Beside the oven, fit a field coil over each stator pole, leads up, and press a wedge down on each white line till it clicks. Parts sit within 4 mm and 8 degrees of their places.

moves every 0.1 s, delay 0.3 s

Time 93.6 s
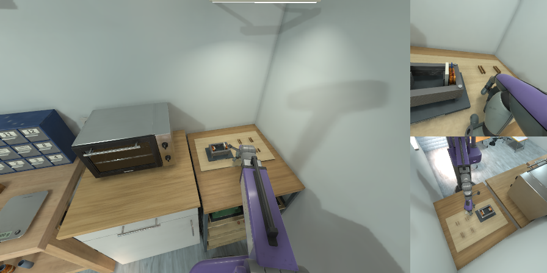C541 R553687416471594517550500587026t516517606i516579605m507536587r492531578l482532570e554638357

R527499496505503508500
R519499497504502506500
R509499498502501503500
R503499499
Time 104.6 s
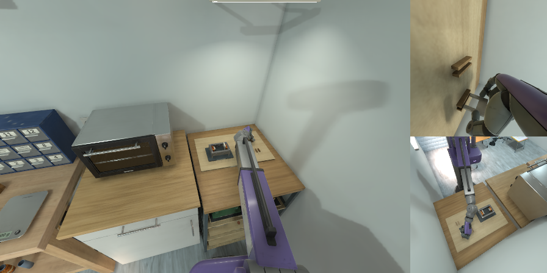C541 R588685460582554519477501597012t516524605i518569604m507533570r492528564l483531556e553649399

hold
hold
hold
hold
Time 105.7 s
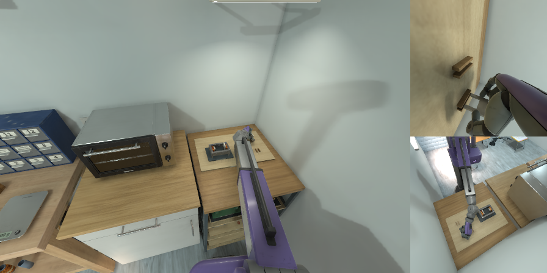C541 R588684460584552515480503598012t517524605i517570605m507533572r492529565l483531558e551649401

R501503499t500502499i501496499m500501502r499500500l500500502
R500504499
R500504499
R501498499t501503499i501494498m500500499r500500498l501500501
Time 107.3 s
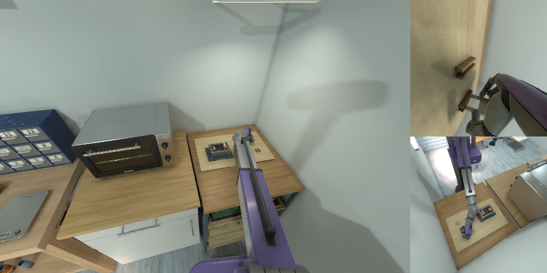C541 R588685460584552517477504597012t517524605i518570605m507533575r492529567l483531560e552650400

R501503498502500500500
R501503499503500500500
R500502499
R500502499502500501500
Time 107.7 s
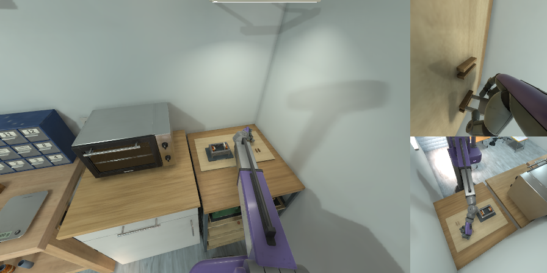C541 R588686460583552518477503597012t517524605i518570605m507533576r492529568l483531560e553651399

hold
hold
hold
hold
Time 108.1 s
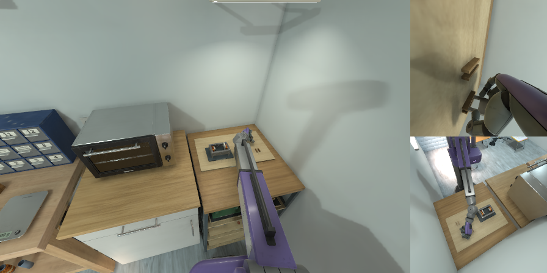C541 R588688460583552520477500597012t517524605i518570605m507533576r492529568l483531560e553653399

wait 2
Rt500502499i500497499r499500500
Rt500501500i500499500r499500500l500500501
Rt500499500i500501500r500500499l500500499
Rr500500499l500500499
Rt500498500i500502500l501500500
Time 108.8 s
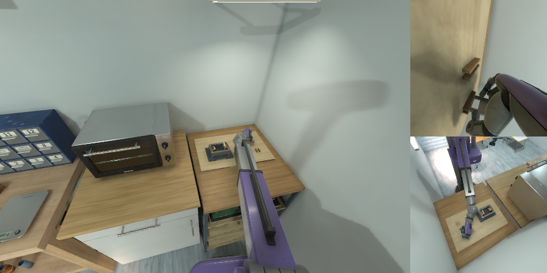C541 R588688460583552520477499597012t517524605i518570605m507533576r492529568l483531560e553653399

Rt499497501i499504500m500501504r500500503l500500502
Rt499494502i499507500m500502507r500500505l500501505
Ri499507500m499503508r500500505l500501507
Ri499505500m499502506r500500505l500501505
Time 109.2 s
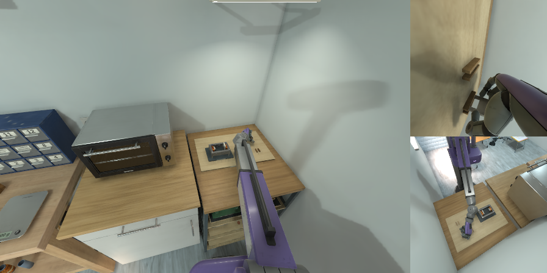C541 R588688460583552520477499597015t517522605i518572605m507533577r492529568l483531560e553653399

Rm500502504r500501503l500501504
Rr500501503
Rl500501502
Rm500500501r499501502l500501502
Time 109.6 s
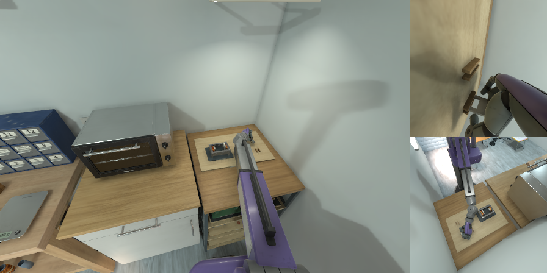C541 R588688460583552520477499597025t516517607i516579605m506536586r492530576l482532567e553653399

Rl500500503
Rl500500502
R500496499
R499488498l500500501
R497481498
R497479498
R498483499
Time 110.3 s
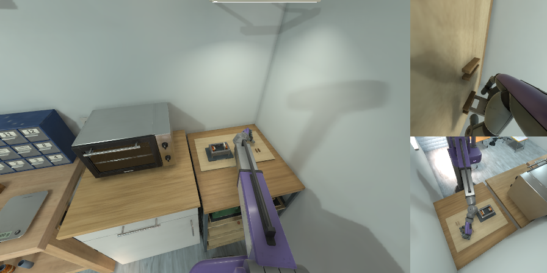C541 R588687460583552520477499597026t516517607i516579605m506536587r491531578l482532570e553653399

R499490499
hold
hold
R501499500501502501500t500501499
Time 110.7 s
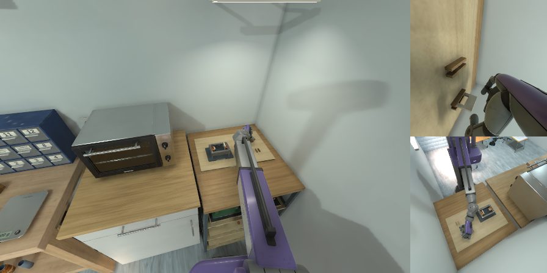C541 R586679460583552520477499597026t516517607i516579605m506536587r491531578l482532570e552646398

R501498500502505503500t500504498i500496500
R501497500504509506500t501507497i501493500
R501497500505512508500t501509498i501490500
R501497500506514509500t501510499i501489500
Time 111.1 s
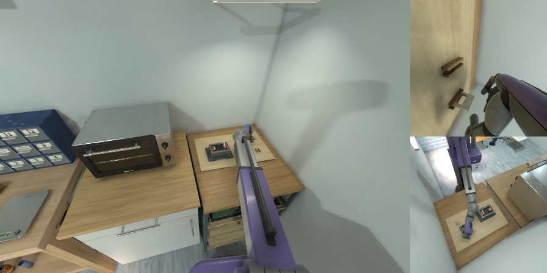C541 R586679460583552519478499598025t516517607i516579605m506536587r491531578l482532570e551646398

R501496500506514509500t500501499i500498499
R501496500506514509500t500502498i500497498m500499497r500499497l501500498
R501497500506514509500t500497500i500498500m499500500r500500499l500500501
R501496500506514509500t500502500i500496500m500500501
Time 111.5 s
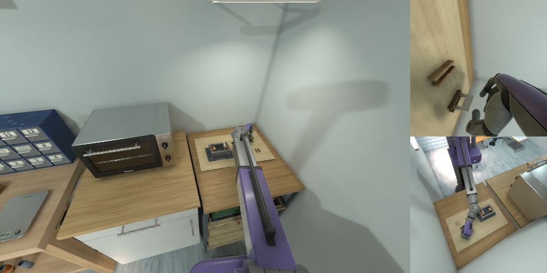C541 R587679460578562508498489599009t517528604i517568605m506536587r491531578l482532570e549644403

R501496500505514509500t500503501r500501501
R502497499505514510500i500498500
R502497499506514509500t501500500i500499500
R502496500506514509500t500501499i500496499m500500499r500499498l501500499
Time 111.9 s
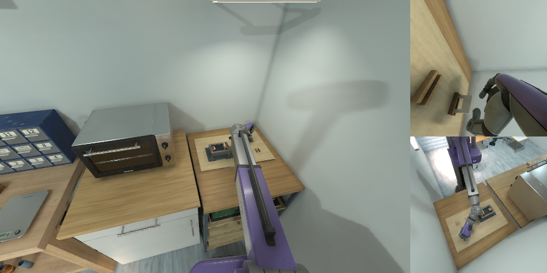C541 R587678460570572499521482596008t517527604i518566605m506536586r491531578l481532570e548641408

R501496500506514509500t500499500i500499500m500501500r500500499l501500500
R502497499506514509500
R502497499506514509500t500502500
R502497499505514509500t500502500i500501500
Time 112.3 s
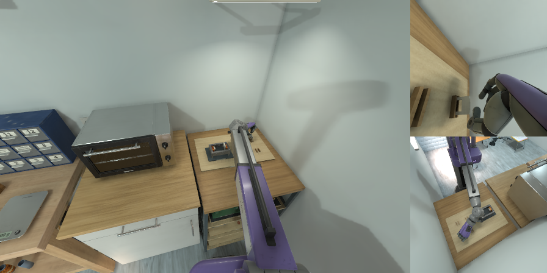C541 R587677460557581492543478587005t518530603i518563605m507536586r491531578l482532570e548637413

R502497499505514509500
R502497499506514509500
R502497499506514510500
R502497499506514510500
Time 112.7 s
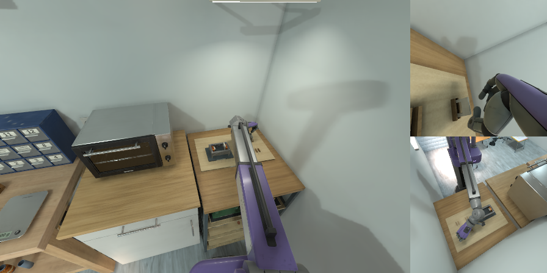C541 R587677459545588489561478576004t518531604i518564605m507537587r491532578l482532570e549635416

R502497499506514509500
R502498499506514509500
R503498499505514509500
R503498498505514509500
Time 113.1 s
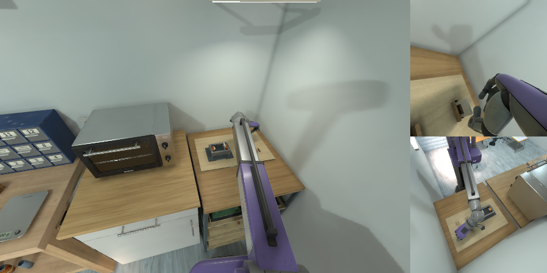C541 R587677459528596489581483557004t518531604i518564605m507537587r491532578l482532570e552631421

R502498498506513509500
R502498498506513509500
R502499499505513509500
R501502498504510507500
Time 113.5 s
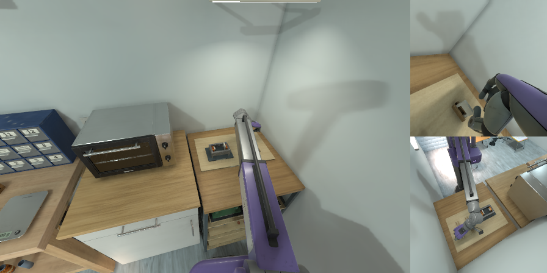C541 R587676459513599493592491537004t518531604i518564605m507537587r491532578l482532570e555627423

R501504498502506504500
R501503498
hold
hold
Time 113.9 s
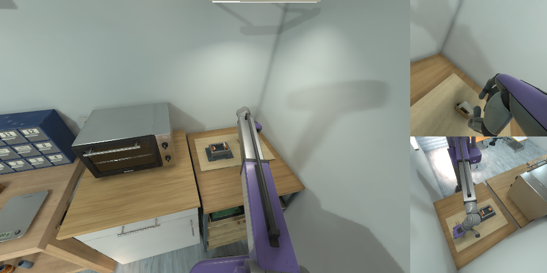C541 R587677459501600500598499521004t518531604i518564605m507537587r491532578l482532570e558627425

hold
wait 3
R501507500
R501515501
R501516500
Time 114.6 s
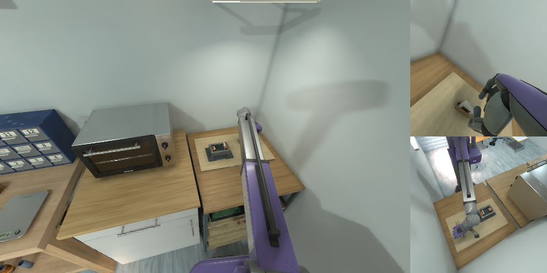C541 R587678459500600499598500520004t518531604i518564605m507537587r491532578l482532570e558627425

R501512499501500500500
R501508499
R500505499
R500502499
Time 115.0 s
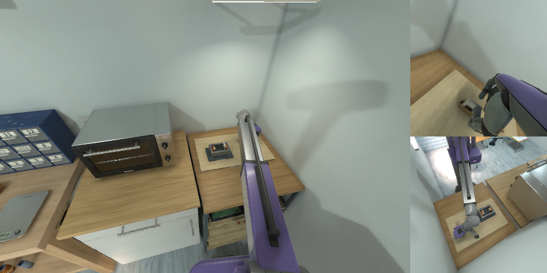C541 R588684459500600499598500520004t518531604i518564605m507537587r491532578l482532570e559632425

hold
hold
Rt500501500i500498500
Rt500505500i501495499
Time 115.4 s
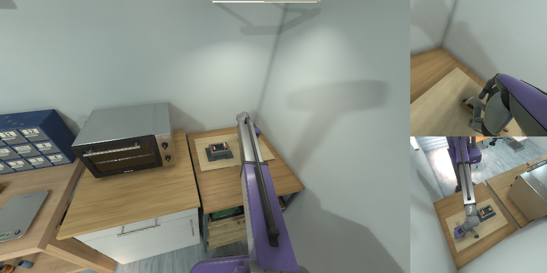C541 R588686459500600500598500520004t518531604i518564605m507537587r491532578l482532570e559634425

hold
Ri501495499
Rt500502500i500496499
Rt500502500i500496499
Rt500502500i500496499
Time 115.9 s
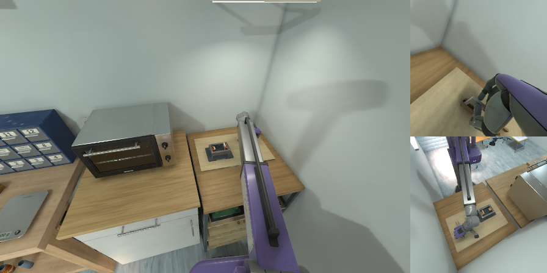C541 R588686459500600500598500520000t518536604i519559604m507537587r491532578l482532570e559634425

Rt500503500i501496499
Rt501502498i501497498m500499499r500499499l501500500
Rt501506496i501494496m500498496r500499496l501500497
R500497499t501510493i502491493l502499496
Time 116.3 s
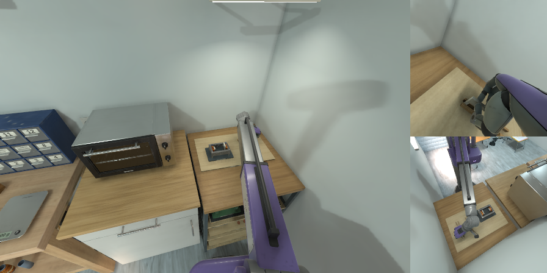C541 R588686459500600500598500520000t517537604i519555603m507537587r491532578l482532570e559634425

R500488499m500498496r500499496
R500476499t501511494i502490494m500498496r500499496l502500496
R498464498m500498496r500499496l501499496
R493457496m500499496r500499496l501499496
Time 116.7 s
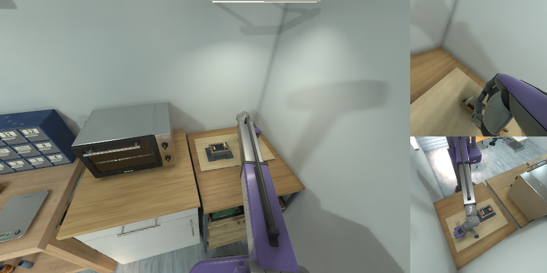C541 R587684459500600500598500520000t518538603i520554602m507535583r491531575l483531567e558632425

R481462490m500499496r500499496l501499496
R468471485500501501500m500499496r500499496l501500497
R458483482500502501500m500499496r500499496
R454493479499502501500m500499496r500499496l500501498
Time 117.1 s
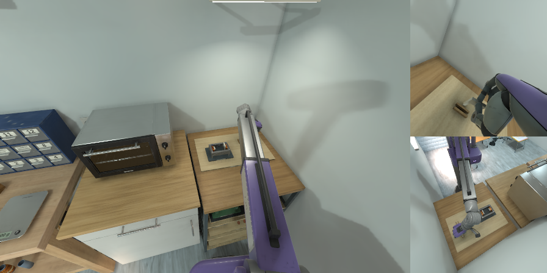C541 R583668457500600500598500520000t517539603i520554602m507533578r492529571l483530562e555618423

R452497479499502501500
R452497479499502502500m500500497r500500496l500501498
R452497478
R452498478500502501500
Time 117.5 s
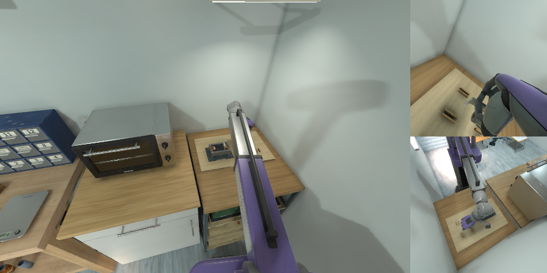C541 R564664449499600500599501517000t517539603i520554603m507532574r492528567l483530558e539614416

R452498478500502501500m500501498r500500497
R452497479499502502500
R452497479499502502500
R454499478499502502500
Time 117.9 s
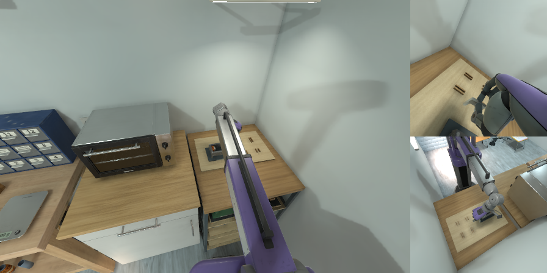C541 R543663440498600500599502514000t517539603i520554603m507532571r492528565l483531557e521613408

R460502475
R467506474499501501500
R480511479
R493514487
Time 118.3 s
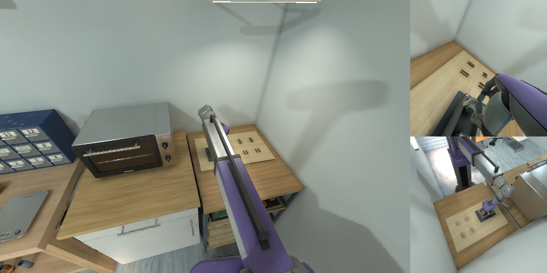C541 R525663432496600500599504512000t517539603i520554603m507533570r492528564l483531556e508613402

R499510494
hold
R501500499
hold
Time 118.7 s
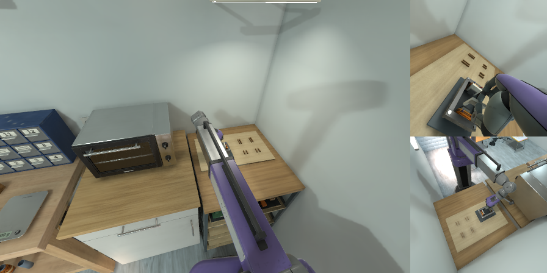C541 R518668425495600499599505511000t517539603i520554603m507533570r492528564l483531556e500617394

hold
hold
Rt502511493
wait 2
R501500499500501501500
R501502499500503501500
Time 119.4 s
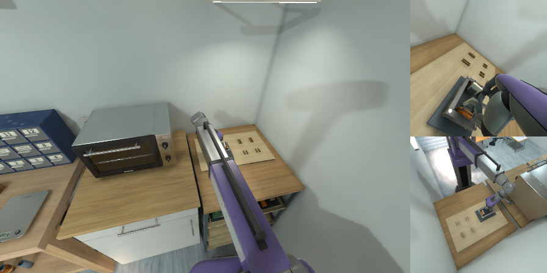C541 R518668425495600499599505511000t517539603i520554603m507533570r492528564l483531556e500617394

R500504499500504501500
R500505499500503501500
R501505499500502501500
R501505499
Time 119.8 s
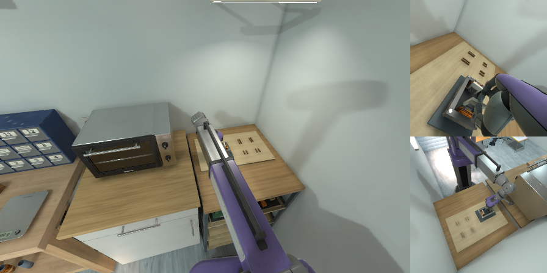C541 R518669425494600499599506509000t517539603i520554603m507533570r492528564l483531556e501618395

R501504499
R501504499
R501504499
R501505499
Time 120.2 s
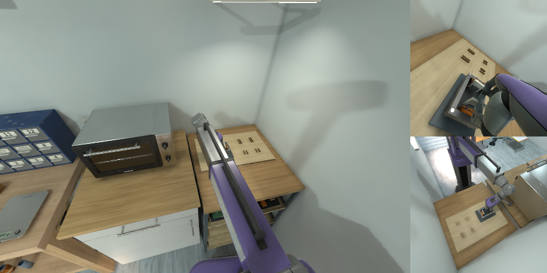C541 R517672425493600499600507506000t517539603i520554603m507533570r492528564l483531556e501620396

R500505500
R500505500
R501505499
R501504499
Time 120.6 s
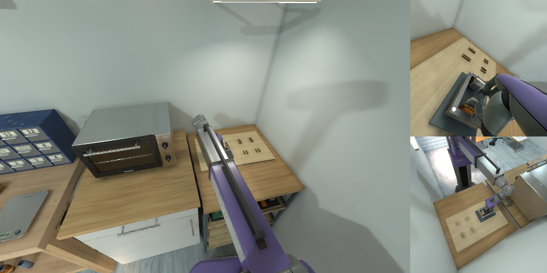C541 R517674425493600499600507506000t517539603i520554603m507533570r492528564l483531556e501622396

R501504499
R501503499
hold
Rt503511493i501492495
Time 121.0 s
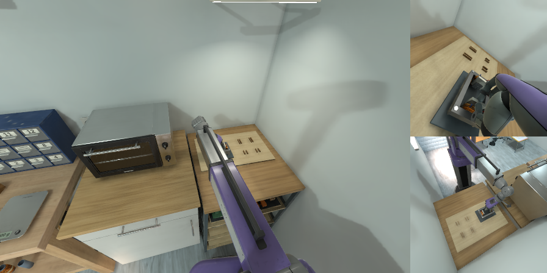C541 R517677425493600499600507506000t517539603i520554603m507533570r492528564l483531556e501624396

hold
hold
R501501499i500491494
R501503499501500500500
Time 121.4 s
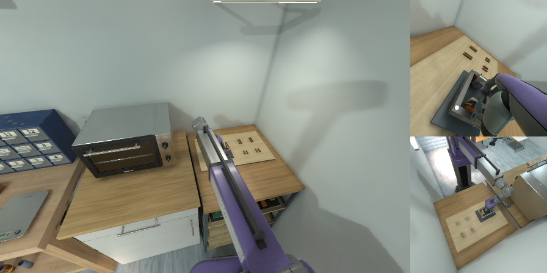C541 R517677425493600499600507506000t518539603i521554603m507533570r492528564l483531556e501625396

R501505500
R501507500
R501508500
R501509500
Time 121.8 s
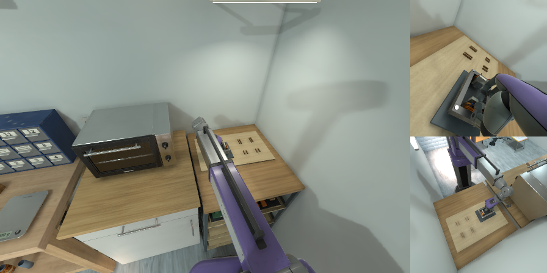C541 R517678425493600500600507506000t518539603i521554602m507533570r492528564l483531556e501625395

R501509500
R501510500t500510495
R501507500
R501501500
R501498500
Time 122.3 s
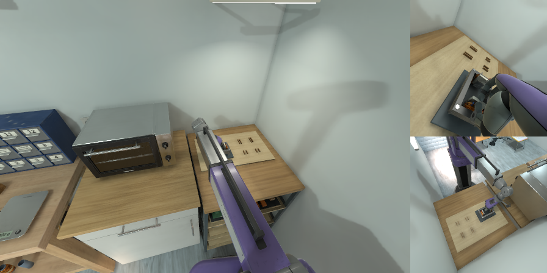C541 R517679425493600501600507506000t518539602i521554601m507533570r492528564l483531556e500626396

R501497500
R501497499
R501498499
Rt502511493i502490493
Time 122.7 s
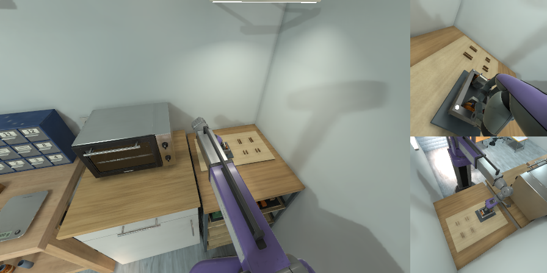C541 R517678425493600500600507506000t517539603i520554602m507533570r492528564l483531556e500625395

hold
Rt502510494i502491493
Rt501505497i501495497r500500499
Rt499500500i501500500r500500499
Rt500499500i500501500r499500500
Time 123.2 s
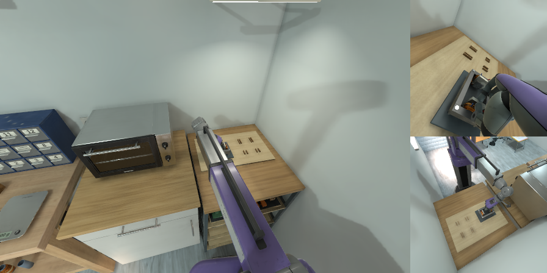C541 R517678425493600500600507506000t518539604i520554603m507533570r492528564l483531556e501625395

Rr499500500
Rt500499500i500501500r500500499
Rt500498499r500500499
Rt500494500i500505501m500500502r500500501l500500502
Rt499492501i498509502m500501508r500500505l500500506
Rt500495501m500501511r500502509l500499507
Rt500499500i499504501m500502511r500501506l500500506
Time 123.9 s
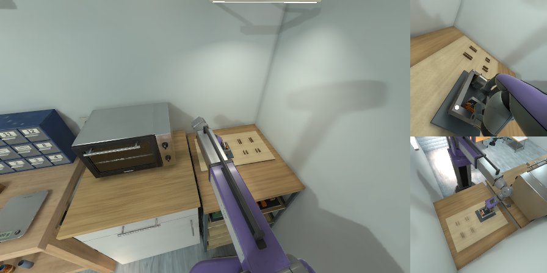C541 R517677425493600500600507506000t517536604i520557603m507533570r492528564l483531556e500625395

Rm500501503r500501504l500500506
Ri500499500m500501503r499502505l500502507
Rt500501500m499501503
Rm499501504
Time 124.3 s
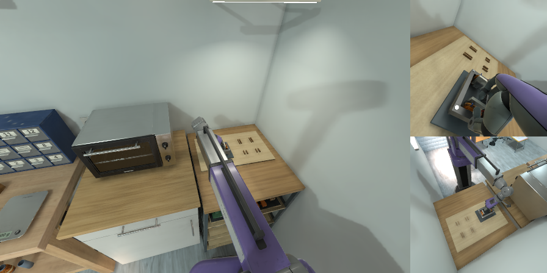C541 R517677425493600500600507506004t517530604i518565605m507534582r492529572l483531563e500625395

Rr500500501l500501502
Rm500501502
Rm500501502
R501497499l500500501
